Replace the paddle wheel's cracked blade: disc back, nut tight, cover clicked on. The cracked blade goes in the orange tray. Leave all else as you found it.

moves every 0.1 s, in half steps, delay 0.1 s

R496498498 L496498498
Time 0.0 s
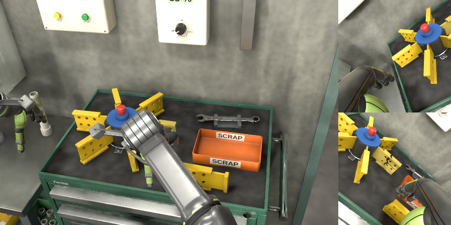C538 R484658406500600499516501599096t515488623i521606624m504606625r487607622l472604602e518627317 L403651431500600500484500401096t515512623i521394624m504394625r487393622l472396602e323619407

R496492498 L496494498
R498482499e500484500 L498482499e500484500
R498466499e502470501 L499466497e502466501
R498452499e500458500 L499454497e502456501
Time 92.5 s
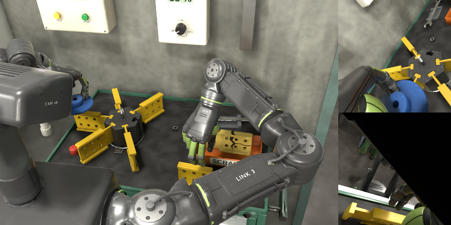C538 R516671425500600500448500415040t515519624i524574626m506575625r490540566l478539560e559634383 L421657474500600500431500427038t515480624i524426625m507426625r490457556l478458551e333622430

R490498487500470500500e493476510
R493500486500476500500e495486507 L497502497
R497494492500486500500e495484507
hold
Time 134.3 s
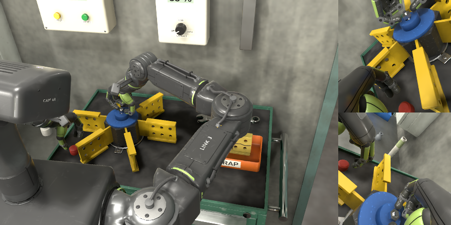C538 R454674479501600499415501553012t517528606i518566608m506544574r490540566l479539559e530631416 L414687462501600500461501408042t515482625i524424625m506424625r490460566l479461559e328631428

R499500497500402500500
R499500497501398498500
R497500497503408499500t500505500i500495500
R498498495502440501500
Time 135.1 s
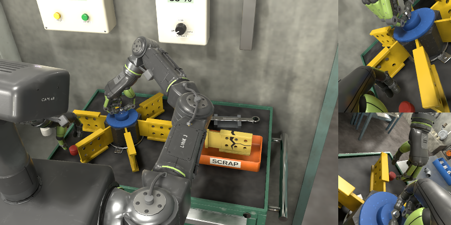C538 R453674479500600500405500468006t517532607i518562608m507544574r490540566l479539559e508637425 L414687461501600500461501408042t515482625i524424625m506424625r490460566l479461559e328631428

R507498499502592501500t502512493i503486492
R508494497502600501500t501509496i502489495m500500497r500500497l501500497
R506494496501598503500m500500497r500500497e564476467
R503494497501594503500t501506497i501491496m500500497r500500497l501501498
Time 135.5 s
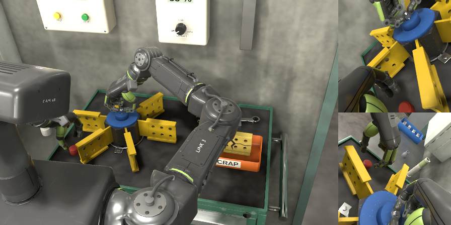C538 R454675479501600499405501531004t518533605i518560607m507544570r490540563l479539557e524637419 L414687462501600500461501408042t515482625i524424625m506424625r490460566l479461559e328632428

R502494496501588503500t500505498i501493497m500500497r500500497l500500498
R502494496503564503500t500503499i501494498m500500497r500500497l500500498
R502494496504530502500t500501499i501496498m500500497l500500498
R501494498t500500499i501496498r500501498l500501498
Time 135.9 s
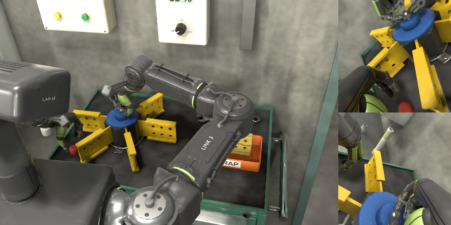C538 R455675479500600500434500576004t517533606i518560609m507544566r490540559l479540554e531631415 L414687461501600500461501408042t515482625i524424625m506424625r490460566l479461559e328631428

R501496498500500500500i500497498m500501500r499502500l500501499
Rt500499500m500500502r499502501l500500501
R500496496500522500500i500498499m500500503r500500503l500500502
R500496496500556500500m500499504r500500503l500499503
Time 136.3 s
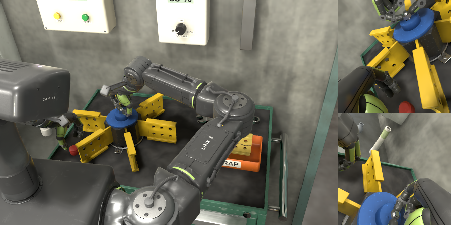C538 R455675479500600500437500577006t517531607i518560608m507544567r490542559l478540553e531630415 L414687462501600500461501408042t515482625i524424625m506424625r490460566l479461559e328631428

R501496494500580500500t500501499
R501496494499594502500r500500501
R500498496499602502500i501497498m500501500
R500498496500606500500m500501499e422478534
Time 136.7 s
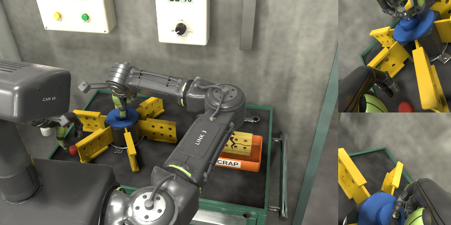C538 R455675478500600499493501600006t517531606i518561609m507543570r490541562l478539556e527626417 L414687461500600500461501408042t515482625i524424625m506424625r490460566l479461559e328631428

R500498496500608500500r500500499l501501499
R497498497500608500500t501502499i501496498m500500499
R497498497500608500500m500500498r500501498l500501498e399496528
R499500497498608499500t501503499i500496498m500500498r500501498e399486517
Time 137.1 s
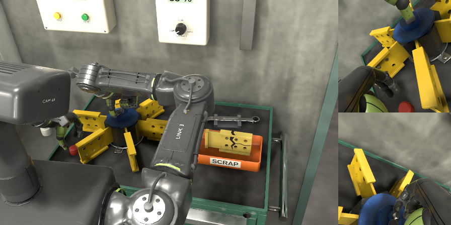C538 R454674478499600500566500575006t517532606i519560608m507544568r490541561l479540555e510623424 L414687461500600500461501408042t515482625i524424625m506424625r490460566l479461559e328631428

R500498496498598499500t501502499i500497499r500500499l500500499
R500498496498562499500t500501500i500499500m500500501r500499501l501500501
R502500496497518501500t500498500i500501500
R502500496500460500500t500496501i500503500l500500501e527472492
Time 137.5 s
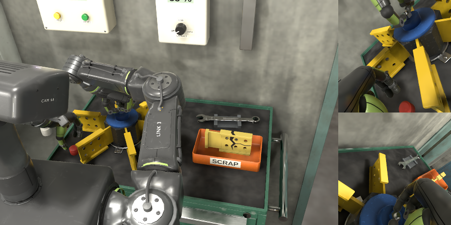C538 R454674478500600500596499528006t517532607i518561609m507544568r490541560l479540554e492623427 L414687462501600500461501408042t515482625i524424625m506424625r490460566l479461559e328631428

R503498497500416500500t500495501i500504499
R504498495498396499500t500498500
R503498497498392499500i500503500m500500502r500500502l500500501
R503496499500394500500m500500504l500500502
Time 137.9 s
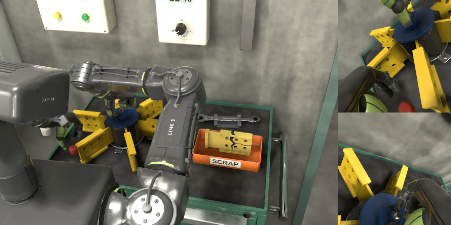C538 R454675478500600500562500578012t517527607i518565608m507544568r490541561l478540555e504618424 L414687461501600500461501408042t515482625i524424625m506424625r490460566l479461559e328631428

R502496501500394500500m500500505r500499503e590510467
R502498501500392500500i499500500r500499503l500500502
R503498499500396500500r500500502
R503498499502404501500r500500502
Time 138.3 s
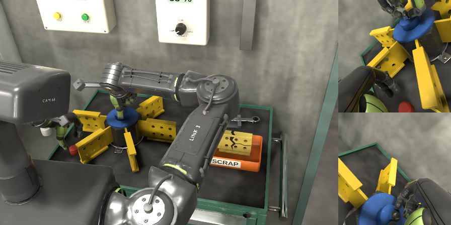C538 R454674478501600499487501599012t517528607i517566608m507544573r490540565l478540558e523620418 L414687462501600500461501408042t515482625i524424625m506424625r490460566l479461559e328631428

R502498501501412503500m500500501l501499502
R502500501499414502500
R502500501500416500500
R500498500501418498500
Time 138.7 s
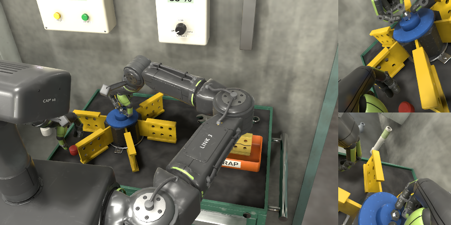C538 R454674479500600500429500570012t517528607i517566608m507544574r490540566l479539559e531628415 L414687461501600500461501408042t515482625i524424625m506424625r490460566l479461559e328631428

R498498499501412498500e463552525
R499500497500404500500
R499502497498398499500
R499498497501398498500t501504500i501496500
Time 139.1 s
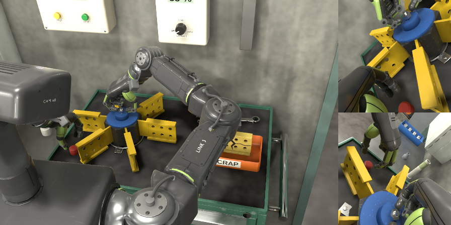C538 R454674479500600499401500511012t517528607i517566608m507544574r490540566l479539560e524637419 L414687462500600500461501408042t515482625i524424625m506424625r490460566l479461559e328632428

R498500495500424500500t501505500i501495500
R500498496500460500500
Ri500497500
R503498497503506499500t500502497i501495497m500500499r500500499l500500499
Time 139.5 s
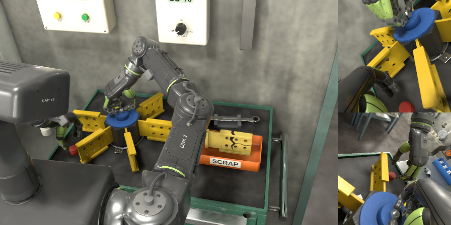C538 R453674479500600499406499465006t518532607i518562608m507544574r490540566l479539560e508637425 L414687462501600500461501408042t515482625i524424625m506424625r490460566l479461559e328631428

R505498498503542499500t501508495i502490494m500500497r500500497l500500497e548502486
R505498498500580500500t501511493i502487492
R508496497500600500500t501509496i502490495m500500497r500500497l501500497e591494461
R506494496501602503500i502489495m500500497r500500497
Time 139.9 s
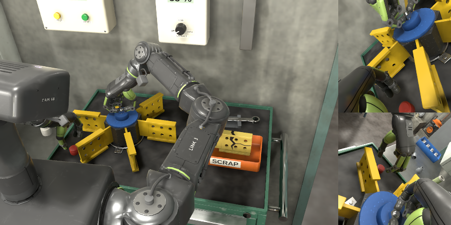C538 R454675479501600499400501504005t518533605i518561607m507544571r490540563l479539557e518638422 L414687462501600500461501408042t515482625i524424625m506424625r490460566l479461559e328631428

R504494495501596503500t500507497i502490496m500500497r500500497l501501498
R502494494501590503500t500506498i501491496m500500497r500500497l500500498e536462476
R502494496502586501500t500504498i501493496m500500497r500500497l500500498
R502496496502586501500t500503499i501494497m500500497l500500498
